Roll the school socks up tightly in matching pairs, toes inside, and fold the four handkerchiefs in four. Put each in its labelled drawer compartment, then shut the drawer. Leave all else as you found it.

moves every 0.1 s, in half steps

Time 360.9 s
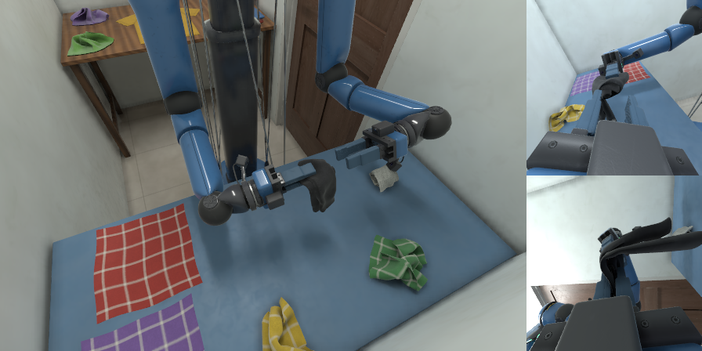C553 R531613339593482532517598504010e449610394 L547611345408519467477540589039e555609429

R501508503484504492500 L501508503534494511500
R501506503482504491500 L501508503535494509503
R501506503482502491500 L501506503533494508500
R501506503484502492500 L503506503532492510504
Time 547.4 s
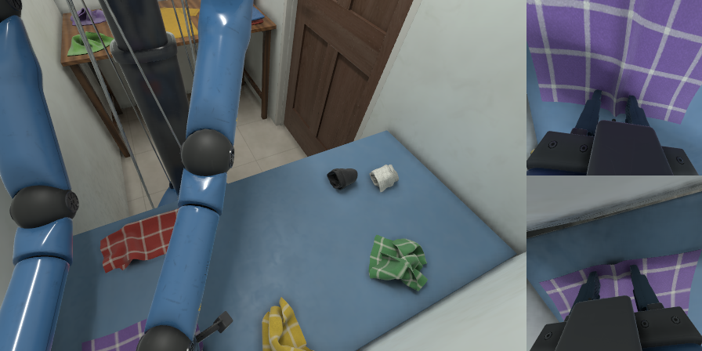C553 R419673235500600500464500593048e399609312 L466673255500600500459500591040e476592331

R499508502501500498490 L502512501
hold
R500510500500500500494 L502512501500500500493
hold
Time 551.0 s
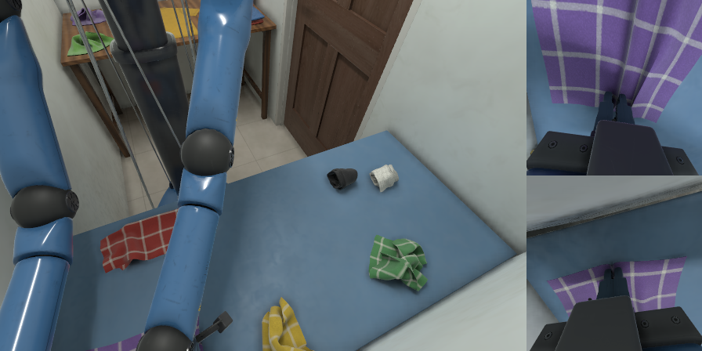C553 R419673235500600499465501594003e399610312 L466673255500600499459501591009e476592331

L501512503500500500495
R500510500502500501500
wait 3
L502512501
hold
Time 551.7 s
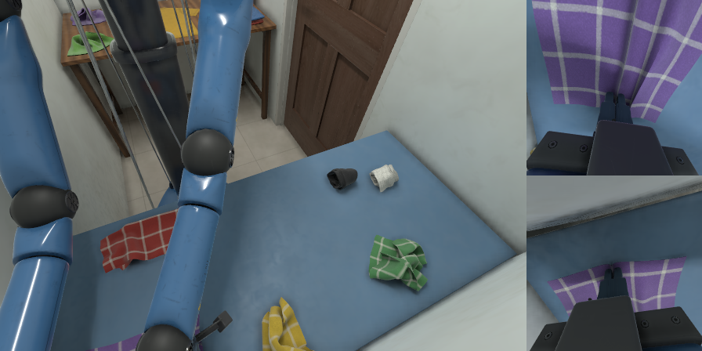C553 R419673235500600500465500594002e399609312 L466673255500600499459501591005e476593331

hold
R500498500498498499500 L502502501500502500500
R500488500 L502490501498502499500
R498470499496498499500 L502474501497502497500
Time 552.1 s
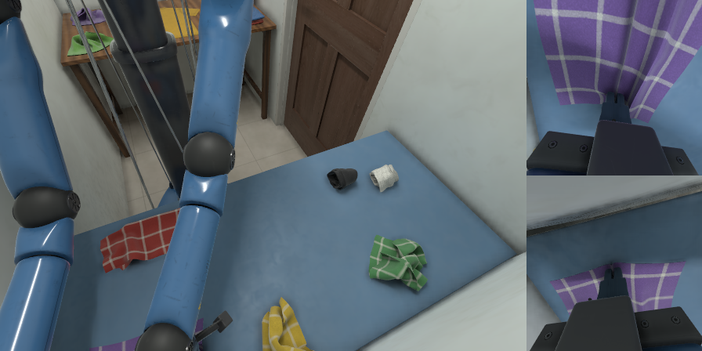C553 R419671235501600499464501593002e398611313 L466671255500600498460502592002e476595333

R497456501492496497500 L499458504495502496500
R498448506491496497500 L499448508492502497500
R497444508491496497500 L499446508491502495500
R497440508489498496500 L499442508489502494500
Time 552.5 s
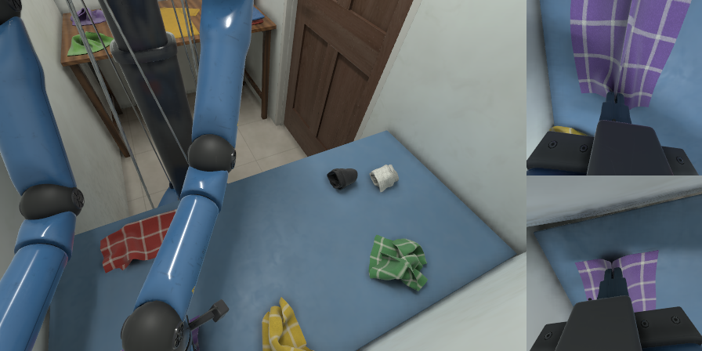C553 R419661236503600492461508592002e397614317 L466661256503600493461508592002e476602339

R497438509487500495500 L498438510488500493500
R497440514488500493500 L500440513486500493500
R496446518488500493500 L500446517486500493500
R496458522487500495500 L498460523488500493500
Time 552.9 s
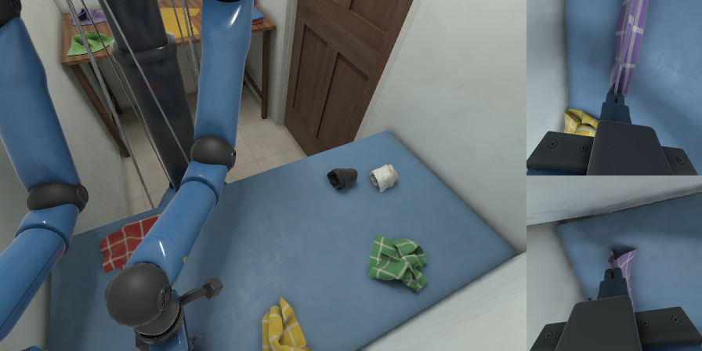C553 R418648239508598482462519590002e395618322 L466648259507598482462520591002e475609346

R495472526487500495500 L496474528489500494500
R493482536489500496500 L495484537491500495500
R493488544492500497500 L495488543493500495500
R493492549494500498500 L495492549493500495500
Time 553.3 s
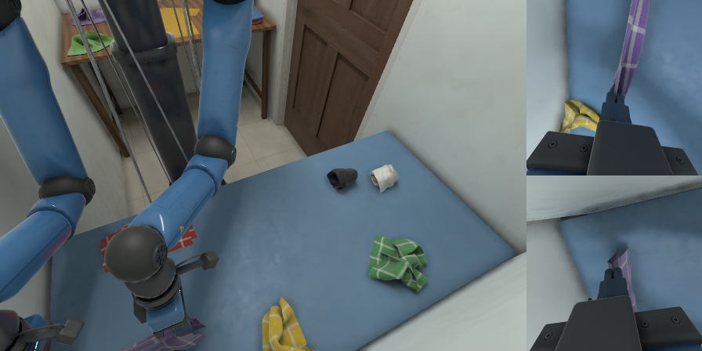C553 R417642248512596474462529588002e393623331 L464643268511596474463528589002e474616354

R493496549494500498500 L495494549494500498500
R493498542494500498500 L494498540496498499500
R494500530 L495500530497498497500
R496500516498502499500 L498500516499500497500
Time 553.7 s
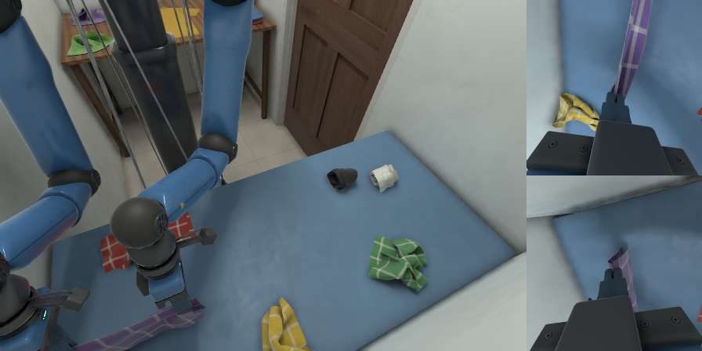C553 R416642256513595471463532587002e391627339 L463642276512595470463532587002e474621363

R499500504
hold
hold
hold
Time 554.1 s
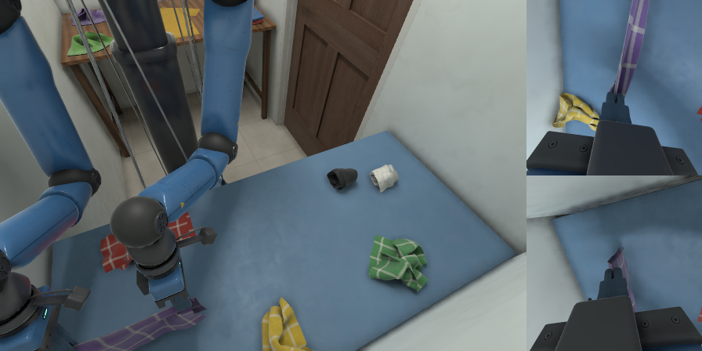C553 R416642256513595470463532587002e391627340 L463642276512595470463532587002e474621363

hold
hold
hold
hold
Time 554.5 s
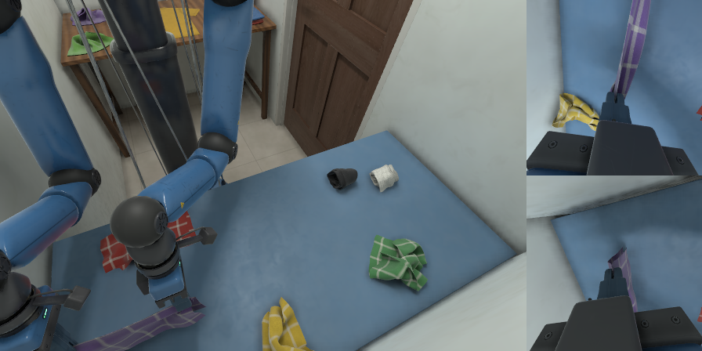C553 R416642256513595470463532587002e391627340 L463642276512595470463532587002e474621363

hold
hold
hold
hold
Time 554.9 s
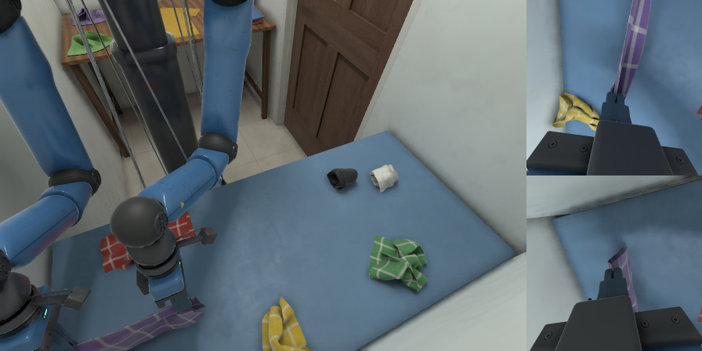C553 R416642256513595470463532587002e391627340 L463642276512595470463532587002e474621363

hold
hold
hold
hold
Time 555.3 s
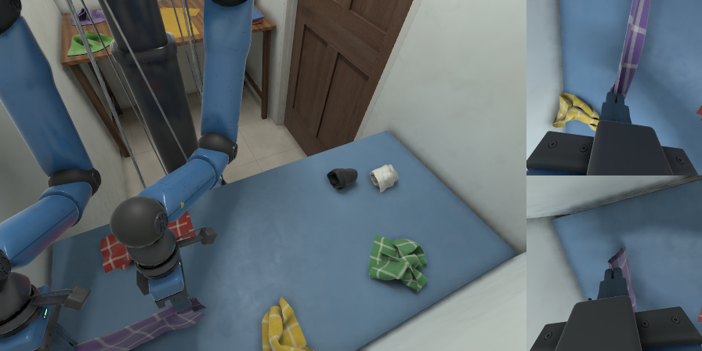C553 R416642256513595470463532587002e391627340 L463642276512595471463532587002e474621363

hold
hold
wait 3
R498504506497498501500 L498504506498500499500
R496510511496498501500 L494508511494500498500
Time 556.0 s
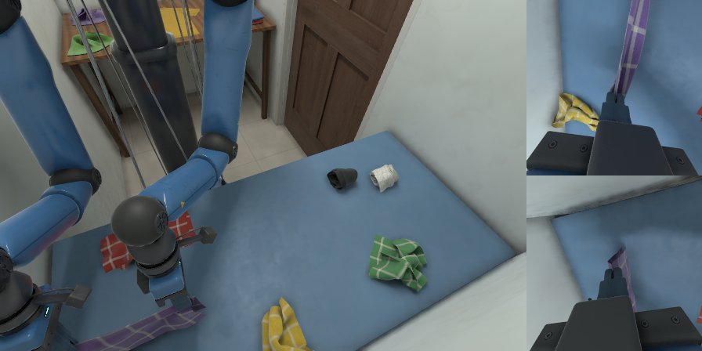C553 R416643257513594470463533587002e391627341 L463643277513594470464533587002e474621364

R492514516494500498500 L491512518495500496500
R489518524492500497500 L489516526495500496500
R488522528492500497500 L488522528492498497500
R487524529492500497500 L487524529492500497500
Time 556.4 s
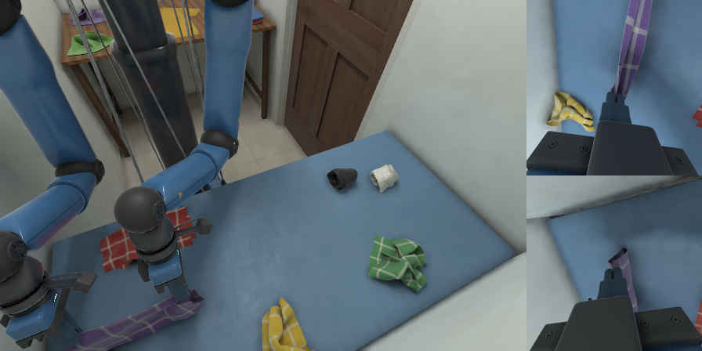C553 R414647261514593465463537585002e388630350 L461646281515593465464538585002e474625371

R487526529491500497500 L489528530492500497500
R487528529491500495500 L490528528491500497500
R488528528491500495500 L488528528491500495500
R486530527491500497500 L488530528491500495500
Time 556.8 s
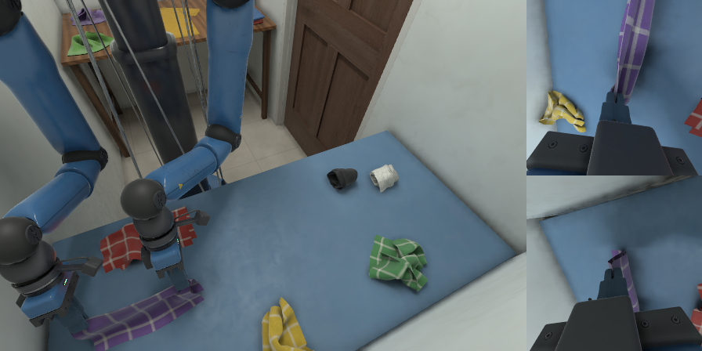C553 R411654268518589459465545582002e385632363 L458654288518589459465545582002e475628381

R486530527491500497500 L488530528491500497500
R488530528491500497500 L490530528491500497500
R488528528491500497500 L490530528491500495500
R488530528491502497500 L490530528491500495500
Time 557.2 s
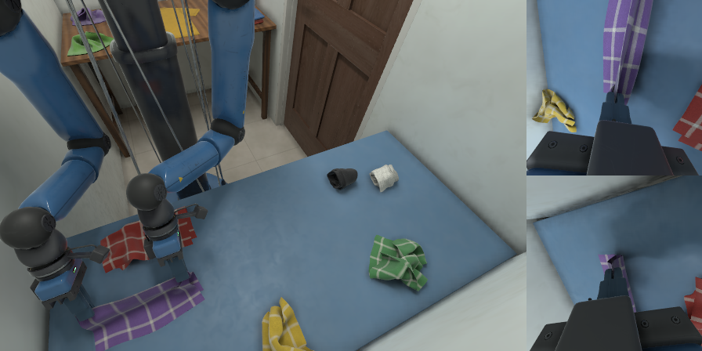C553 R408660275520586453466551579002e382632376 L455660294520586452467552579002e477631390

R487530525491502497500 L488530528491500497500
R486530527489500496500 L488530528491500497500
R487528529489500496500 L490528528491500495500
R487526529491500497500 L490526528491500495500
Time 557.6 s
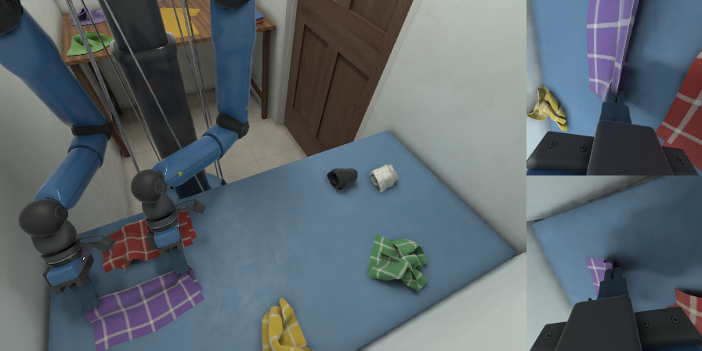C553 R405667281523581446468558575002e380631389 L453667301523581446469558575002e480632398

R488520528492500497500 L487522529492500497500
R489516526494500498500 L488516528
R488510521 L492510523498500499500
R492506516498500499500 L494506517
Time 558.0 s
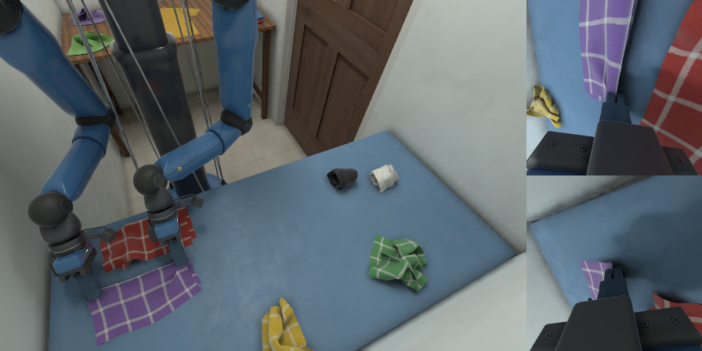C553 R403670286524579444469561573002e380628398 L450670306523579444470561573002e483633403

R497504509 L497502509498498499500
hold
hold
hold
R498498499500500500510 L502500501501500498510
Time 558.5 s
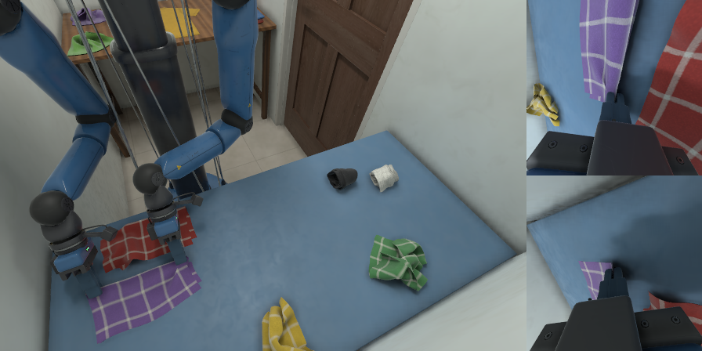C553 R403671287524579444469561572002e380628399 L450670307524579443469562573002e483633404

hold
L500500500500500500500
R500500500
hold
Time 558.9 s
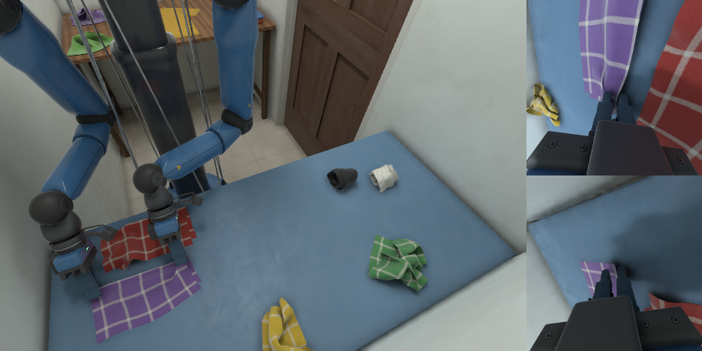C553 R403670287524579443469562572012e380628399 L450670307524579443469562573012e483633404

hold
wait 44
R499496504502500501500 L499496504502500501500
R497492509506500502500 L497492509506500502500
R494484511508502503509 L493484512509500503508
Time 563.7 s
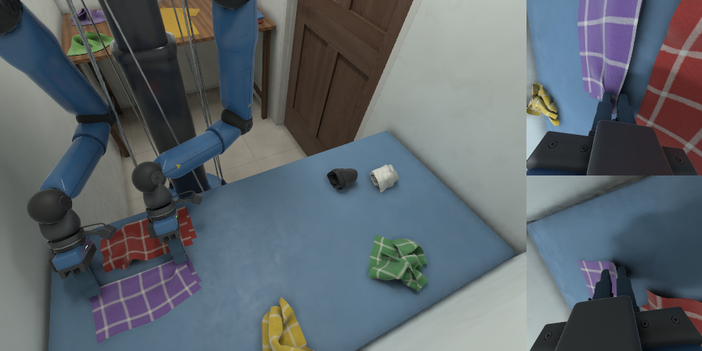C553 R402670288524580445468560574012e380628400 L450669308524580445469560574012e483633404

R493478512511502506500 L493478514511500504500
R496478511516500508517 L496478511516502508517
R499478504521500507500 L499480504520500509500
R502478494524500509508 L501480496524500509522
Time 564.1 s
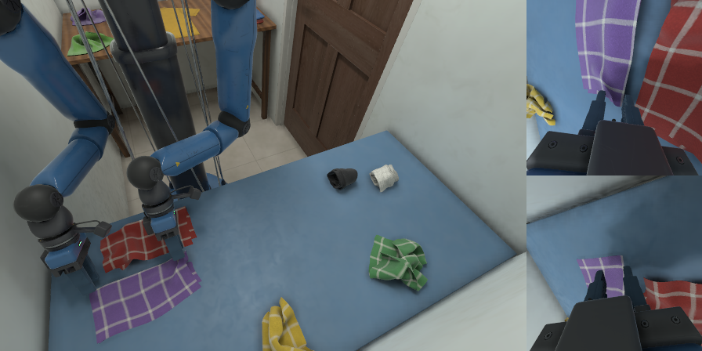C553 R401664290518588456466547581036e380629394 L449664310518588457466547582035e481632401

R507482488526500511500 L504480489524500509500
R509484480524500511505 L507484479524500511506
R513486475522500510500 L510488474522500510500
R513490475518500509500 L510490474519498507500
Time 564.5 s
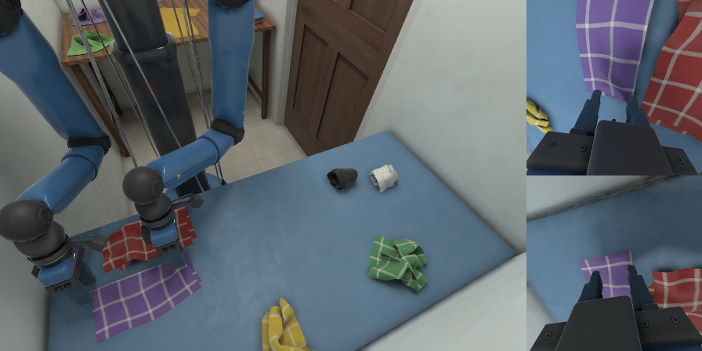C553 R403661286512595471463531587042e382632377 L450661306512595471464531588042e477631391

R512494479513500505500 L508494477513498505500
R507494486509500503500 L505496485508500503500
R503496492
R500498500500500500503 L500498500500500500503
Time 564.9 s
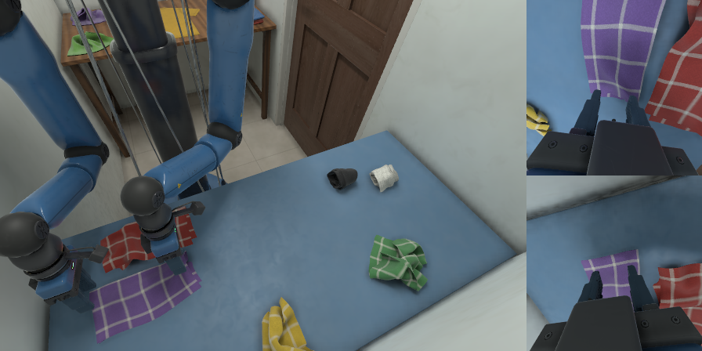C553 R405660282509597478462524590042e384633368 L451660303510597478463524590042e476630385

hold
R500500500
hold
hold
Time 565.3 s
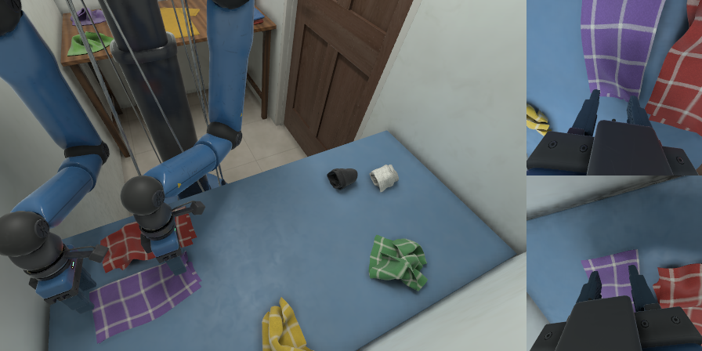C553 R405660283509597478462524589045e384633368 L451660303510597478463524590045e476630385

hold
hold
R505492498 L508494490
R512486491498502499500 L517486476499502502500
R520480486 L524480462
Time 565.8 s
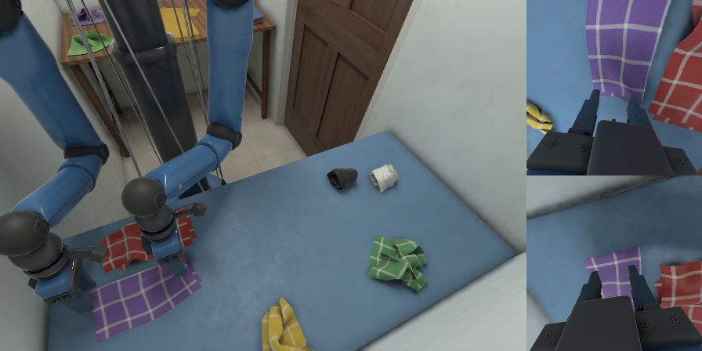C553 R406659282509597477463525590045e384632367 L453659300509597478463524590045e476629383

R525474484498502499500 L531474450500502500500
R528470480496502499500 L538468441
R532466477497502497500 L540466438500502500500
R533464478497502497500 L540466436
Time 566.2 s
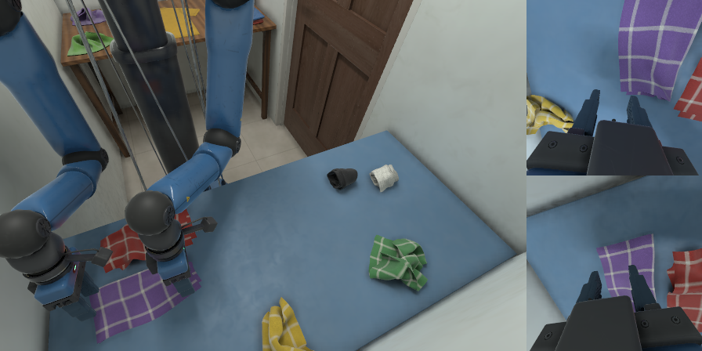C553 R412652277510596475465527590045e386632360 L461652288509597478464524590045e476625372

R532466477496502499500 L541464434500502500500
R532466477496502499500 L543464435
R532464477496502499500 L543464435498502499500
R533464478496502499500 L540464436498504499500
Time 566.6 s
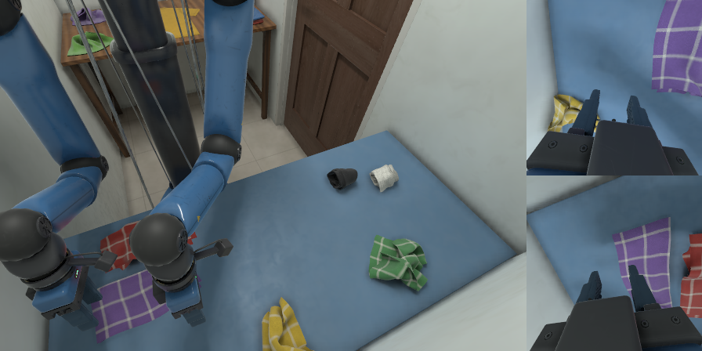C553 R419644272510595472466530589045e390631352 L470645273508597478466524591045e477619358

R531466479496504499500 L540464436
R528468480496502499500 L538466441500502500500
R526472482497502497500 L534470448
R522478487 L525478460497502501500
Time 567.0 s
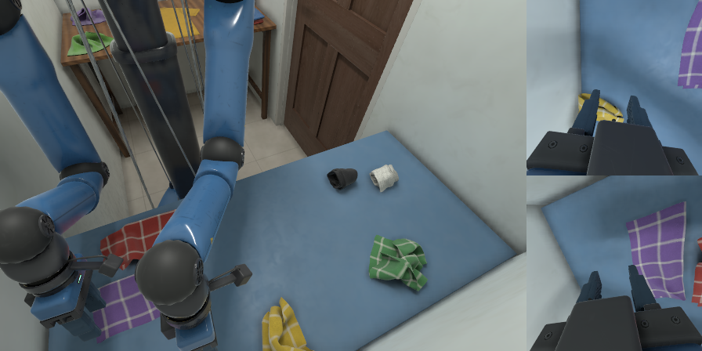C553 R426637267511594469469533589045e394628345 L478638259508597478467523592045e480610346

R514484490498500499500 L518484473
R506490496 L509490486
hold
hold
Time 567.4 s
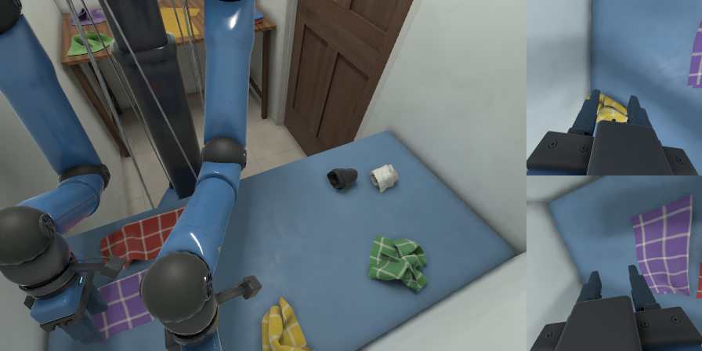C553 R428635266511594468469534589045e395628343 L481635255507597477468524592045e481607343

R500500500
L500500500
hold
B500504500
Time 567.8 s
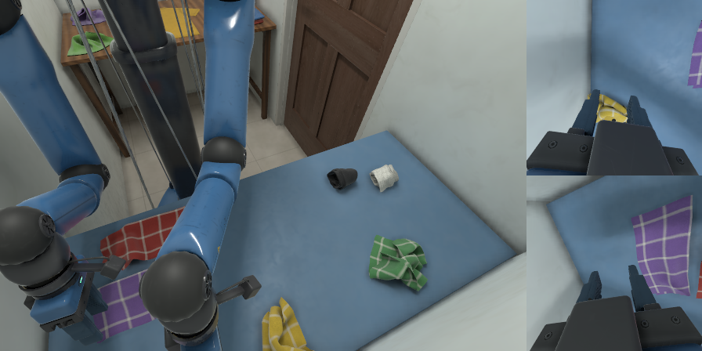C553 R428635266511594468469534589045e395628343 L481635255507597477468524592045e481607343

B500514500
B500528499
L508500503500500500500 B500541499
B500549500
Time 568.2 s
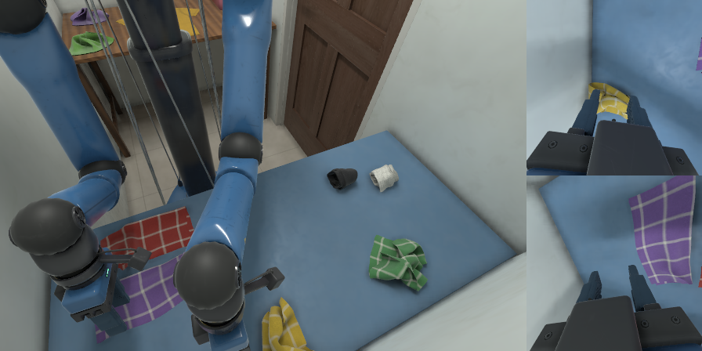C553 R440635270512594468469534589045e406628347 L493636260508597477468524592045e491607347

B500553500
B500552499
B500546499
B500536500
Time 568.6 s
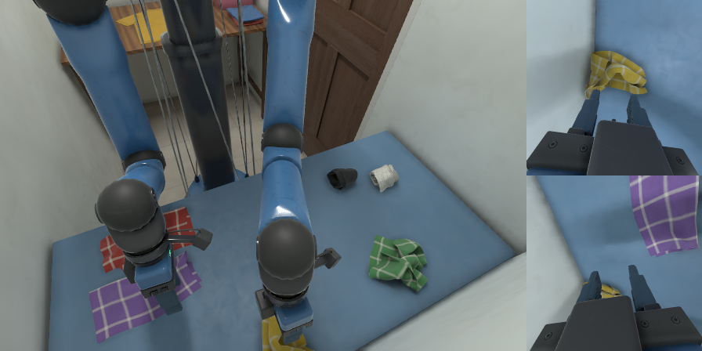C553 R462635278511594468469534589045e427628355 L515636267507597477468524592045e513607354

B500524500
hold
hold
hold
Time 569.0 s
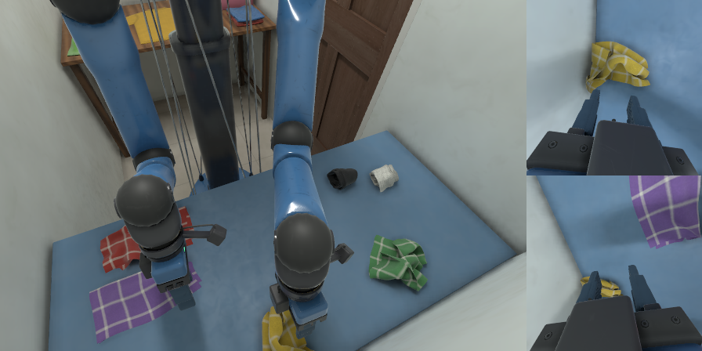C553 R466635279511594468469534589045e433628357 L519636268507597477468524592045e519607356

hold
hold
hold
hold
